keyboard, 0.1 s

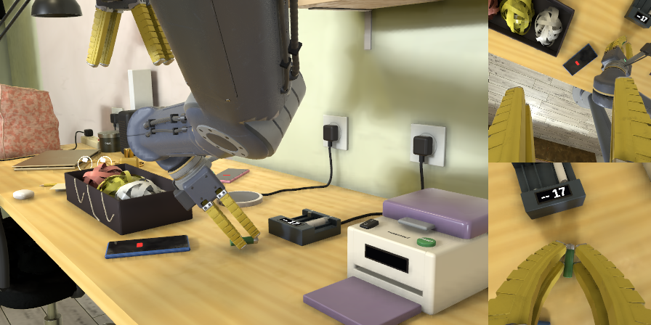R -7 312 876, 57 81 13, 22 0 -98, 11. L -204 11 951, 0 100 0, 91 0 -41, 110. Camera 337, -1 20 98, 100 3 0

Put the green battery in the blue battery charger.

R> d10 r13 w10 q3 j1 x3
